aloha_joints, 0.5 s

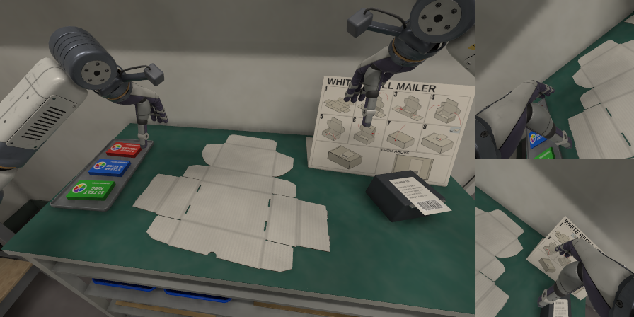R joints 96 43 -61 98 -111 99 -132, 589 -203 1075, 0 0 -100, 100 0 0, 96, tips 15 -12 123, 21 106 124, 4 106 125, -13 107 122, -28 104 102. L joints 73 54 -43 110 62 -98 41, 559 280 999, 0 0 -100, -100 0 0, 96, tips 15 12 123, 21 -106 124, 4 -106 125, -12 -107 122, -28 -104 102. Torso joints 563. Base. Head 7 40. Camera 134 13 1284, 76 9 -64, 12 -99 0
[1.273, 0.936, -0.755, 1.916, 1.090, -1.715, 0.724, 1.00, 0.015, 0.012, 0.123, 0.021, -0.106, 0.124, 0.004, -0.106, 0.125, -0.012, -0.107, 0.122, -0.028, -0.104, 0.102, 1.675, 0.746, -1.073, 1.708, -1.945, 1.724, -2.308, 1.00, 0.015, -0.012, 0.123, 0.021, 0.106, 0.124, 0.004, 0.106, 0.125, -0.013, 0.107, 0.122, -0.028, 0.104, 0.102, 0.563, 0.000, 0.000, 0.000, 0.120, 0.697]

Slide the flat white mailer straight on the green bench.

[1.277, 0.928, -0.759, 1.914, 1.086, -1.720, 0.726, 1.00, 0.015, 0.012, 0.123, 0.021, -0.106, 0.124, 0.004, -0.106, 0.125, -0.012, -0.107, 0.122, -0.028, -0.104, 0.102, 1.672, 0.751, -1.071, 1.706, -1.943, 1.720, -2.313, 1.00, 0.015, -0.012, 0.123, 0.021, 0.106, 0.124, 0.004, 0.106, 0.125, -0.013, 0.107, 0.122, -0.028, 0.104, 0.102, 0.563, 0.000, 0.067, 0.000, 0.120, 0.697]
